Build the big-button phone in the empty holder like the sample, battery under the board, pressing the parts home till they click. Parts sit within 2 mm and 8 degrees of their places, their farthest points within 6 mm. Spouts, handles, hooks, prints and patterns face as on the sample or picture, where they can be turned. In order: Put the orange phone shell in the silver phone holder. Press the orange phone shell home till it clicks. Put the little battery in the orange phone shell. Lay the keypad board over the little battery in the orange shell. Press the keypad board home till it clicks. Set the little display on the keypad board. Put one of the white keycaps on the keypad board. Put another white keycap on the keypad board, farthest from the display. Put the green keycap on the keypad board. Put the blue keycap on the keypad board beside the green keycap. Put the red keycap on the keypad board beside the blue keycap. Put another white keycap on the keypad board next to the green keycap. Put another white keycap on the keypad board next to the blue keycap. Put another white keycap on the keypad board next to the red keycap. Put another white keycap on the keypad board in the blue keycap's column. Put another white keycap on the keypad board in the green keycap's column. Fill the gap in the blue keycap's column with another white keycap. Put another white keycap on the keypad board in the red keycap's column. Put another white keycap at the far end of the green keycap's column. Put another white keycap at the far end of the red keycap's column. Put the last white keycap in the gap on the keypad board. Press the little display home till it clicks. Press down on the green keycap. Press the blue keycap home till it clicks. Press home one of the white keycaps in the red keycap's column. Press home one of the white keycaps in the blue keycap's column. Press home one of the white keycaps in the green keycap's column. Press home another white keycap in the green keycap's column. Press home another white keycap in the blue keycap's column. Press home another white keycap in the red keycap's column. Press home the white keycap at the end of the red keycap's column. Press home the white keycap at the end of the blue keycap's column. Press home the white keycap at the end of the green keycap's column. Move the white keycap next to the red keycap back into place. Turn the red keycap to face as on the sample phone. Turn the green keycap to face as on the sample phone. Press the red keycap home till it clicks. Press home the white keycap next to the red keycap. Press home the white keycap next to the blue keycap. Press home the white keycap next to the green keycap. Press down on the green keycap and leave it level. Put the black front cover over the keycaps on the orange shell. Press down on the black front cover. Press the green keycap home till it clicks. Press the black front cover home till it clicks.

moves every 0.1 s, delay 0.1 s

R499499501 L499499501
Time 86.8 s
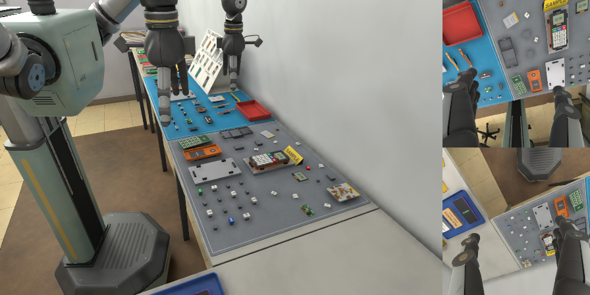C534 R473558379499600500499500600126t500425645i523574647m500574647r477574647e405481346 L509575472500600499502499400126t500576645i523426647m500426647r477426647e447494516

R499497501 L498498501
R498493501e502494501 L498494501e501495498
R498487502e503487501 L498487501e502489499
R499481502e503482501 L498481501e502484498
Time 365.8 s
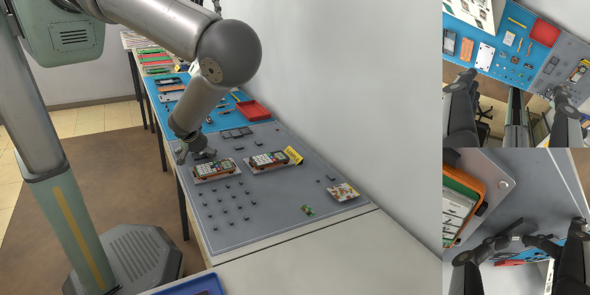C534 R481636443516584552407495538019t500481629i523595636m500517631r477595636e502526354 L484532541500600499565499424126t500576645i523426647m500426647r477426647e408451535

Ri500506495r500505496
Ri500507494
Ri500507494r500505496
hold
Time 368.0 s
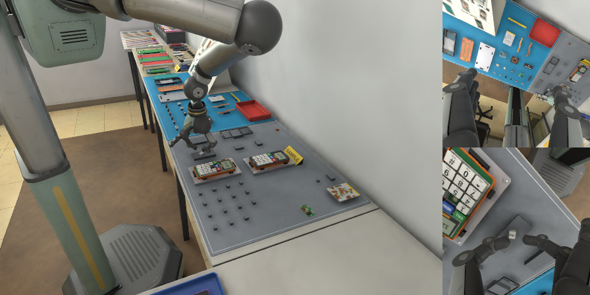C534 R480633442500600500407500537019t500481629i523603629m500518631r477603629e517523389 L484531540500600499565499424126t500576645i523426647m500426647r477426647e408450535

R499500500500501500500
R500500500500505501500
R501500499501509501500
R501503499501511502500
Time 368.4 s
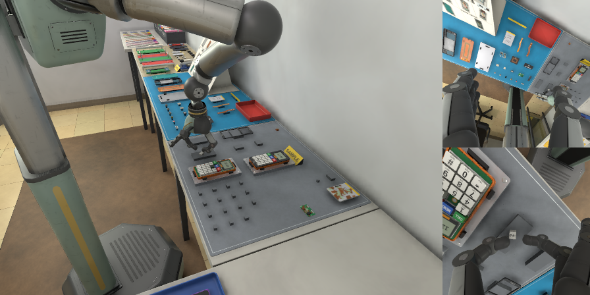C534 R480633442499600500408500540019t500481629i523603629m500518631r477603629e516523389 L484532541500600499565499424126t500576645i523426647m500426647r477426647e408450535

R501505499501511502500
R501505499501507501500
R499504500
R498503501
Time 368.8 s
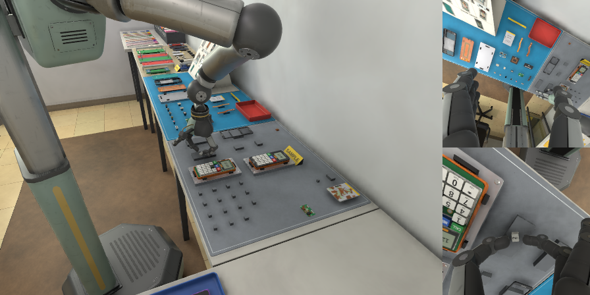C534 R481635441497600501415497553019t500481629i523603629m500518631r477603629e516524386 L484531540500600499565499424126t500576645i523426647m500426647r477426647e408450535

hold
R499499500
hold
Rt500501500m500498500
Rt500505500m500494499
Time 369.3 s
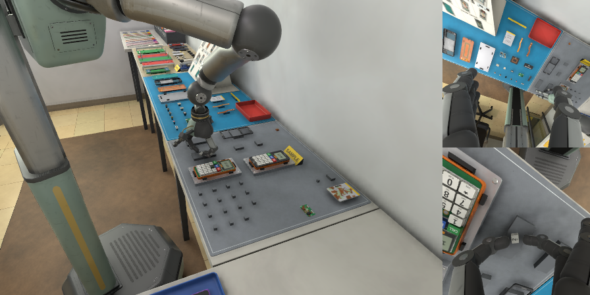C534 R481636442497600502415497553019t500481629i523603629m500518631r477603629e516524386 L484532541500600499565499424126t500576645i523426647m500426647r477426647e408450535

hold
Rt500504500m500495500
Rt500504500m500495500
Rm500495500
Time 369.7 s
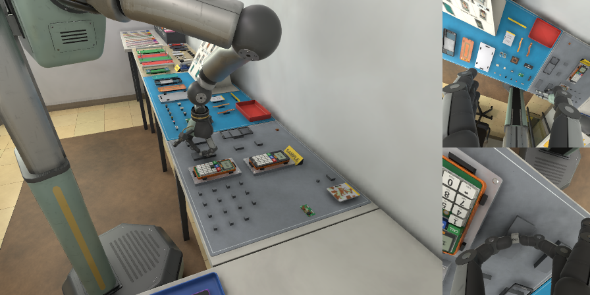C534 R481636442497600502415497553010t500485629i523603629m500512630r477603629e516524386 L484532541500600499565499424126t500576645i523426647m500426647r477426647e408450535

Rt500501500m500498500
Rt500500499i500498502m500498499r500498502
Ri500496504m500498498r500496504
Ri500495504r500495504
Rt500502499m500497499r500497502
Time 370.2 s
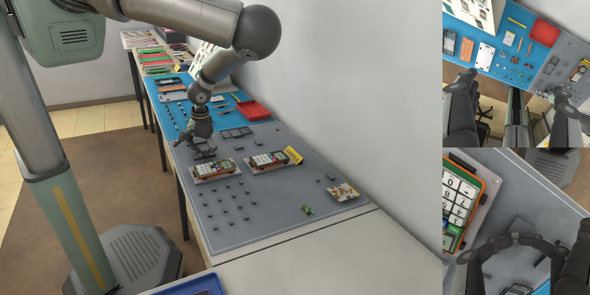C534 R481636442497600502415497553007t500486629i523601631m500510630r477601631e516524386 L484532541500600499565499424126t500576645i523426647m500426647r477426647e408450535

hold
Ri500498502
hold
R499497500
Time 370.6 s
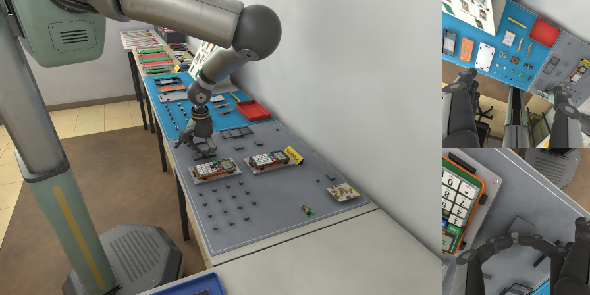C534 R481636442497600502415497553006t500486629i523597634m500510631r477594636e516524386 L484532541500600499565499424126t500576645i523426647m500426647r477426647e408450535

R499493499i500500499r500504497
R500487496500496500500
R502483492500490500500i500500499
R507485482500479499500i500499501
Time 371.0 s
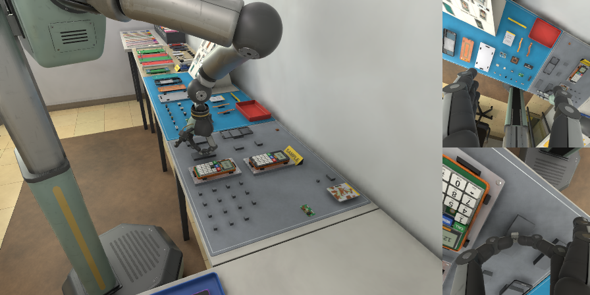C534 R481633441497600502414497551006t500486629i523596635m500510631r477596635e516523384 L484532541500600499565499424126t500576645i523426647m500426647r477426647e408450535

R512491472499468498500
R515496465499460498500
R516499462500457498500
R513500467500462498500
